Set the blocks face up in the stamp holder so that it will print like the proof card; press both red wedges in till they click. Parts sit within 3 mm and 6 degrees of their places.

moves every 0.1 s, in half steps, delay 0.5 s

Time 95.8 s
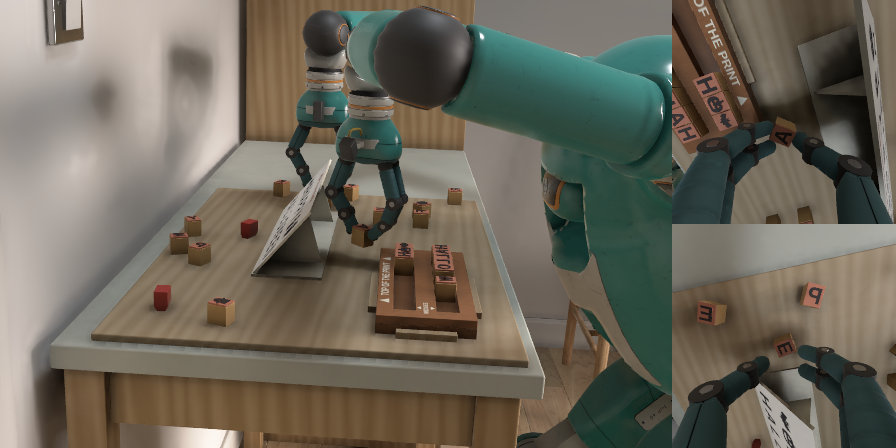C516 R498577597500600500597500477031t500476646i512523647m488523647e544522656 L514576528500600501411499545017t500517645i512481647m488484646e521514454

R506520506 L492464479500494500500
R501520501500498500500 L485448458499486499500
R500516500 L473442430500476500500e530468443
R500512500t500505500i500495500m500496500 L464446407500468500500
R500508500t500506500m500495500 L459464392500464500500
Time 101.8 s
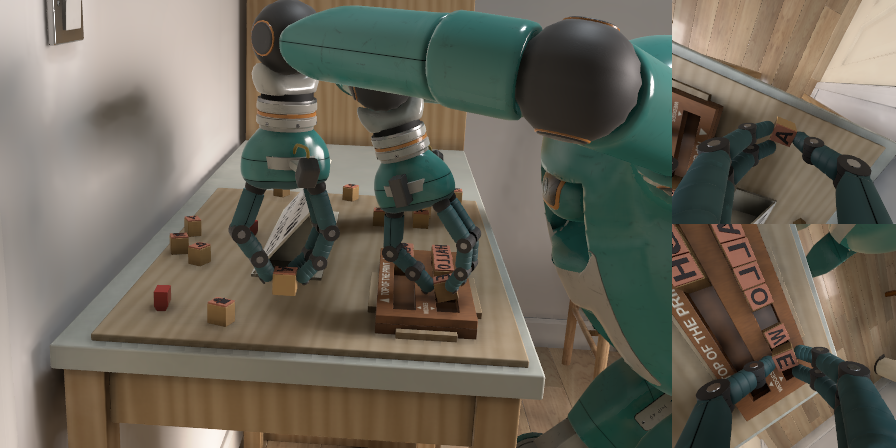C516 R531578479532595496585469458018t500483646i512519647m488516646e516527556 L489570463500600500404500472018t500518646i512481647m488484646e546514414

R507504501502502532500
R509506503503500528500
R507508504502500521500
R504506507500500511500
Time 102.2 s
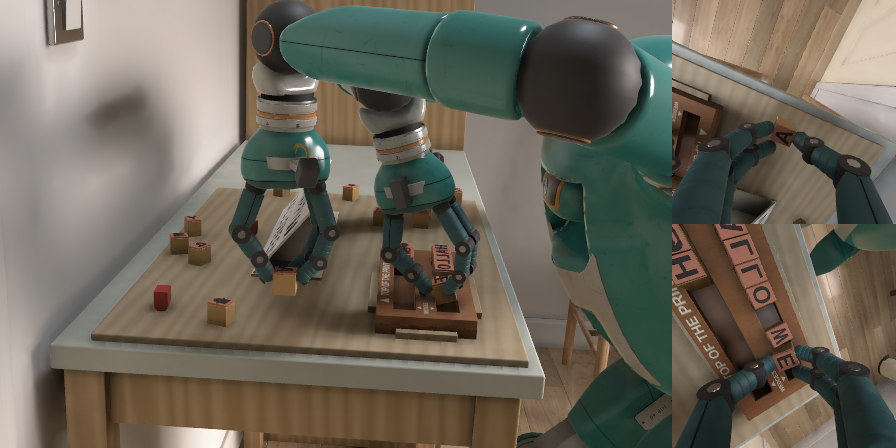C516 R531578479526596497587475458018t500483645i512519647m488516646e516525555 L489570463500600500404500472018t500518646i512481647m488484646e546514414

R503504508
R502502513
R502502516
R502500518e495494514
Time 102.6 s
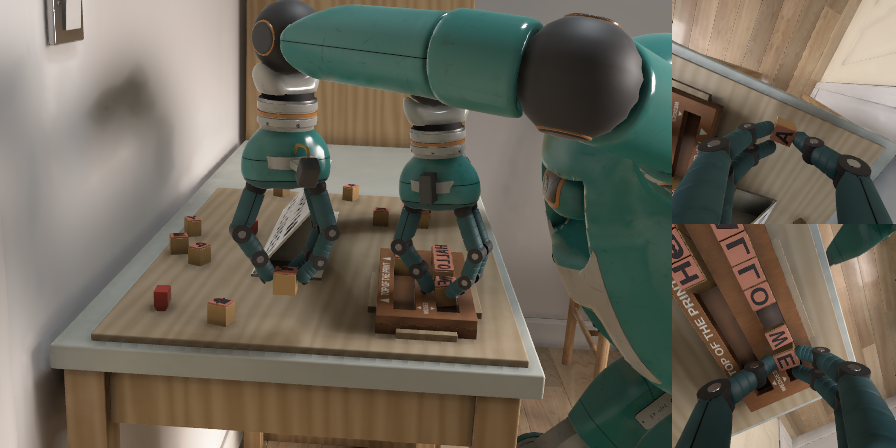C516 R532579479506600499590494457017t500483645i512519647m488516646e518519554 L489570463500600500404500472018t500518646i512481647m488484646e546514414

R502500518e495492517
R500500517e496494513
R500500514
R502502510
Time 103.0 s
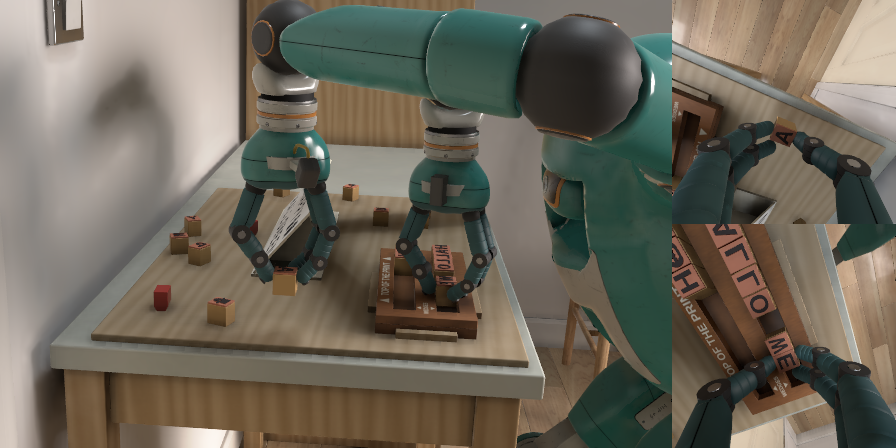C516 R533580482501600499590498457017t500483645i512519647m488516646e517518556 L489570463500600500404500472018t500518646i512481647m488484646e546514414

R500500506
hold
hold
R500502500t500501500i500496499 L503500503500508500500
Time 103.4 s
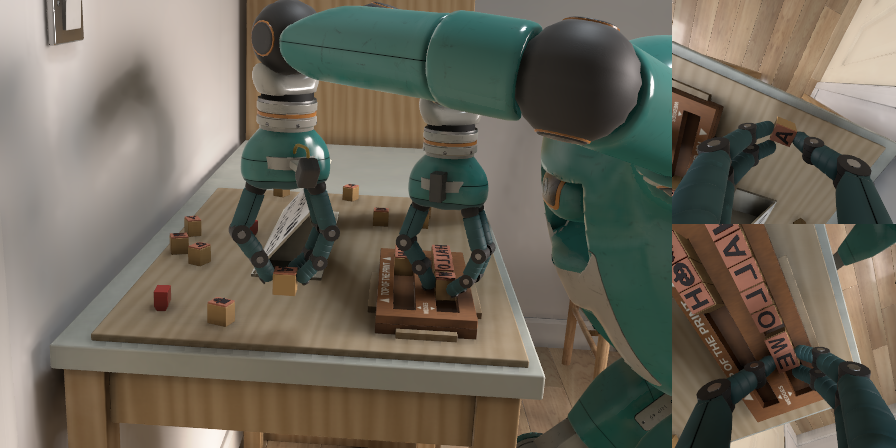C516 R533580485501600498590498457017t500483645i512519647m488516646e516517559 L489570463500600500404500472018t500518646i512481647m488484646e546515414

Ri500499500 L506498508500520497500
Rt500499500i500501500m500501500 L515496517500542494500
R499498501t500498500i500502500m500503500 L523494528501564493500
R499494501t500496500i500503500m500504500 L531494535503582491500e492494509
